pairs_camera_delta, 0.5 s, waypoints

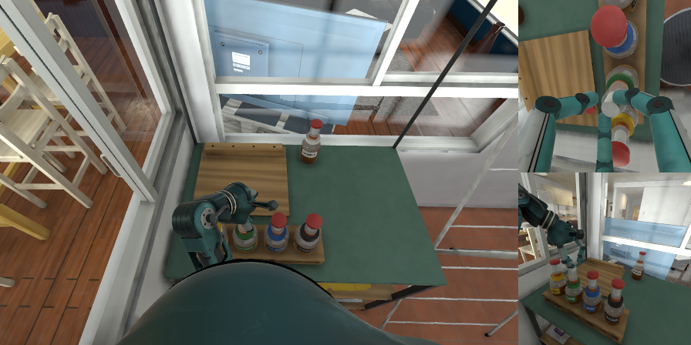R -39 113 687, 16 35 92, -59 79 -20, 24, tips 0 -18 151, 18 10 152, -19 11 152. Base. Head -8 55. Camera 880, 0 -57 -82

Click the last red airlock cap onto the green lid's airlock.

position x=+0 y=+0 z=+0 grip=+17 thumb thumb_x=+0 thumb_y=-10 thumb_z=+2 index index_x=+7 index_y=+4 index_z=+1 middle middle_x=-6 middle_y=+3 middle_z=+1 | base forward=+0 left=+0 turn_left=+0.0 | head pan=+0.2 tilt=+0.0
